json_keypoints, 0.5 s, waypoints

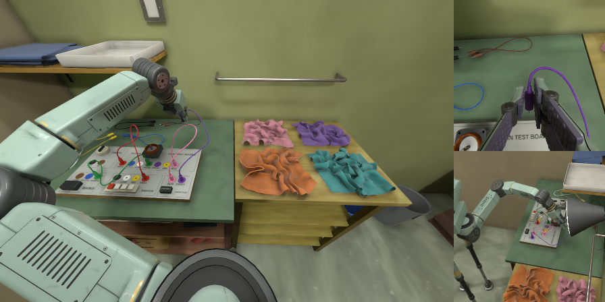R 836 66 181, 56 -15 -81, -27 -96 -1, 13. Base. Camera 237 -16 511, 72 -13 -69, -18 -98 0
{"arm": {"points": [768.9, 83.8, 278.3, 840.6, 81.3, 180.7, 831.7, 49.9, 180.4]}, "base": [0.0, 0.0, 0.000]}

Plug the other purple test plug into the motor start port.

{"arm": {"points": [629.3, 198.0, 171.3, 742.1, 187.6, 128.7, 735.1, 157.4, 128.8]}, "base": [0.1, 0.2, 0.000]}
